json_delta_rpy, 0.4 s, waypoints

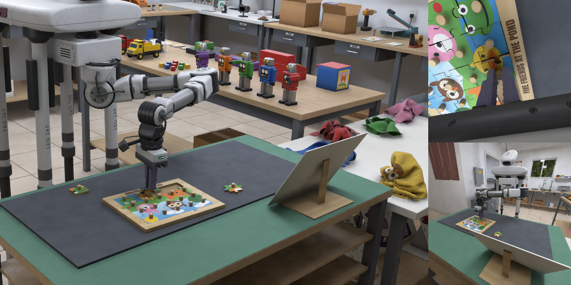R 622 -142 49, 0 0 -100, -96 28 0, 10. Base. Camera 1732 -1289 750, -57 75 -33, 78 62 5

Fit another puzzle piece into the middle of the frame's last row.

{"arm": {"position": {"x": 0.7, "y": 0.3, "z": -2.6}, "rotation": {"roll": 0.0, "pitch": 0.0, "yaw": -1.0}, "grip": 0.00}}
